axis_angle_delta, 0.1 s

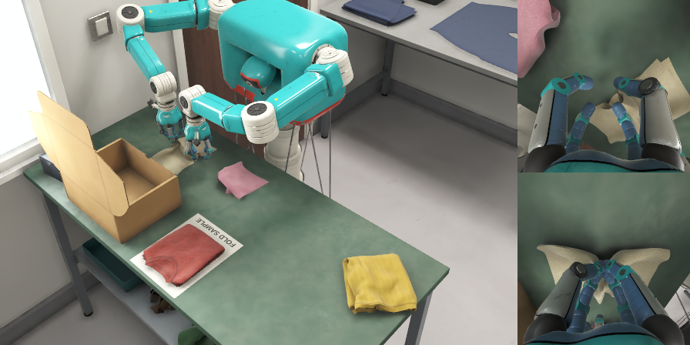R 396 -138 52, -1 3 -100, -79 61 2, 0, tips 0 -4 123, 4 0 124, 0 6 122, -10 0 124. L 385 4 58, 1 2 -100, 99 13 1, 38, tips 0 26 123, 26 0 123, 0 -26 123, -26 0 123. Base. Camera 1237 1293 1257, -50 -58 -64, -74 67 -3

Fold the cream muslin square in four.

right position: 0.0 0.0 0.0; rotation: 0.99 -0.16 -0.02 0.6; thumb: 0.0 3.1 -2.8; index: -4.1 0.0 -4.9; middle: 0.0 -3.7 -4.0; ring: 4.3 0.0 -4.5
left position: 0.0 -0.1 0.1; rotation: -0.01 0.03 -1.00 8.5; thumb: 0.0 0.0 0.0; index: 0.0 0.0 0.0; middle: 0.0 0.0 0.0; ring: 0.0 0.0 0.0
base: 0.0 0.0 0.0
